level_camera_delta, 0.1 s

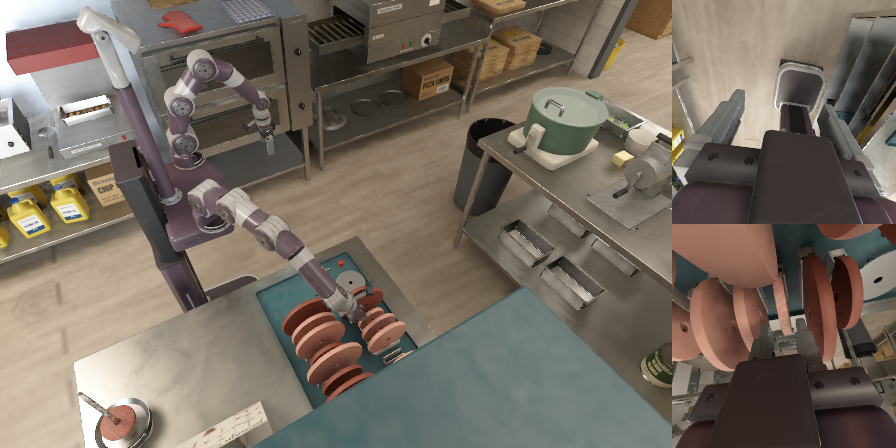R 87 1255 703, 41 88 26, -50 -2 87, 30. L -314 1110 1469, 0 100 0, 46 0 -89, 94. Base. Camera 1398, 0 75 67, 100 0 0

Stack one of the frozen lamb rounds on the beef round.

R516532509500500499500 L500500500 B500500500
